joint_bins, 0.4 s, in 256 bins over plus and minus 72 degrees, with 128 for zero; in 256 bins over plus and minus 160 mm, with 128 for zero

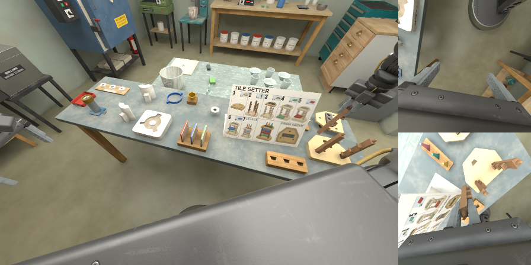R joints -16 121 -20 86 -54 32 -18, 348 -713 267, 0 1 -100, -92 -40 -1, 16. L joints 147 55 -132 132 -76 27 -132, 380 380 345, 0 0 -100, -94 35 0, 110. Torso joints 805. Base. Camera 121 -19 671, 56 -15 -81, -25 -97 0

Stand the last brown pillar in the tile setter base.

104 117 140 87 121 139 171 20 128 128 128 128 128 128 128 255 128 128 128 128
